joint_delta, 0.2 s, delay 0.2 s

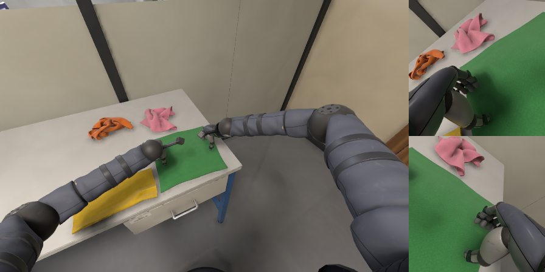R joints 84 27 -117 73 55 -27 64, 672 -125 827, 3 10 -99, 97 24 5, 55, tips 15 12 124, 21 82 125, 4 82 125, -12 83 121, -27 85 110. L joints 52 24 -71 86 18 -72 78, 621 91 826, 7 -7 -99, -97 -23 -5, 55, tips 15 -12 125, 21 -82 126, 4 -82 125, -13 -83 121, -28 -85 110. Torso joints 714. Base. Head -10 45. Camera 130 -14 1427, 70 -12 -71, -17 -98 0

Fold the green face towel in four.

R496500503498491500505500t500500500i500500500m500499500r500500500l500500500 L498500499498496504501501t500500500i500500500m500500500r500500500l500500500 B500500500
